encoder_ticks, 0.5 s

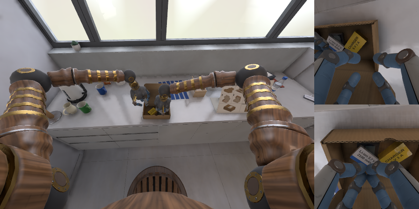R joints 28 88 -115 108 65 -63 44, 657 -38 88, 24 4 -97, 69 70 20, 9, tips 0 -16 177, 12 -1 176, 0 13 177, -12 0 176. L joints 41 90 -108 104 89 -59 10, 675 111 142, 5 -23 -97, -62 76 -21, 46, tips 0 32 179, 31 0 179, 0 -33 179, -32 0 179. Torso joints 389. Base. Head 0 52. Camera 114 1 826, 62 0 -79, 0 -100 0
2365,3052,739,3273,2785,1327,2550,9,0,-16,177,12,-1,176,0,13,177,-12,0,176,2517,3068,814,3227,3060,1376,2166,46,0,32,179,31,0,179,0,-33,179,-32,0,179,389,0,0,2048,2048,2635

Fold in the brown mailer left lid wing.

2356,3002,709,3222,2739,1356,2541,0,0,6,163,-18,-1,154,0,-15,155,17,0,155,2631,3003,867,3194,3156,1408,1905,27,0,23,179,22,0,179,0,-23,179,-22,0,179,392,0,0,2048,2047,2635
